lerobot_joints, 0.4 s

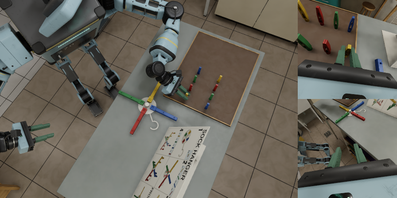R joints 61 64 -5 107 -60 88 -49, 458 -314 171, 11 81 -58, 99 -13 0, 37. L joints 108 44 -89 104 -157 82 92, 662 279 44, 76 33 -56, 41 -91 1, 14. Torso joints 343. Base. Camera 919 -109 1058, -33 21 -92, 61 79 -4
{"right_j1.pos": 61.2, "right_j2.pos": 64.1, "right_j3.pos": -5.3, "right_j4.pos": 107.2, "right_j5.pos": -60.4, "right_j6.pos": 87.9, "right_j7.pos": -49.0, "right_grip.pos": 34, "left_j1.pos": 108.1, "left_j2.pos": 44.2, "left_j3.pos": -88.6, "left_j4.pos": 104.2, "left_j5.pos": -157.3, "left_j6.pos": 82.0, "left_j7.pos": 92.0, "left_grip.pos": 13, "t1.pos": 342.7, "forward.pos": 0.0, "left.pos": 0.0, "turn_left.pos": 0.0}

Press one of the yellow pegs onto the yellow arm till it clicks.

{"right_j1.pos": 60.8, "right_j2.pos": 64.1, "right_j3.pos": -5.2, "right_j4.pos": 107.2, "right_j5.pos": -60.4, "right_j6.pos": 87.8, "right_j7.pos": -49.3, "right_grip.pos": 34, "left_j1.pos": 112.6, "left_j2.pos": 44.4, "left_j3.pos": -87.0, "left_j4.pos": 109.5, "left_j5.pos": -152.8, "left_j6.pos": 88.1, "left_j7.pos": 90.9, "left_grip.pos": 0, "t1.pos": 344.3, "forward.pos": 0.0, "left.pos": 0.0, "turn_left.pos": 0.0}
